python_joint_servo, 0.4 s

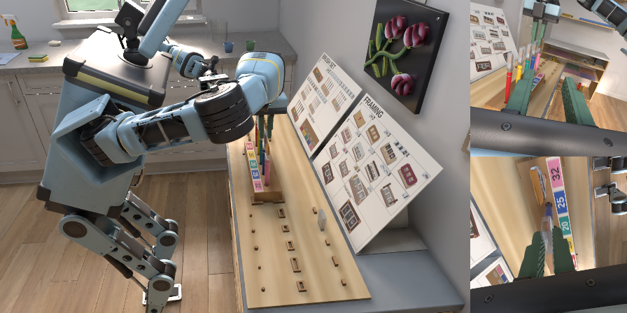R joints 141 29 -101 102 -69 87 -19, 472 -108 1050, 0 1 -100, -100 1 0, 12. L joints 75 93 -68 137 14 35 -120, 356 195 1066, 25 -97 4, -97 -25 0, 36. Torso joints 409. Base. Camera 318 -989 1559, 6 83 -55, 100 -9 -2
right.servo_j([2.463, 0.511, -1.765, 1.785, -1.197, 1.511, -0.338])
right.gripper.move(0.012)
left.servo_j([1.310, 1.630, -1.190, 2.383, 0.246, 0.602, -2.097])
left.gripper.move(0.036)
torso.move(0.409)
base.move(0.000, 0.000, 0.000)

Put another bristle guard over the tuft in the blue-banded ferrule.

right.servo_j([2.463, 0.512, -1.765, 1.787, -1.197, 1.510, -0.337])
right.gripper.move(0.033)
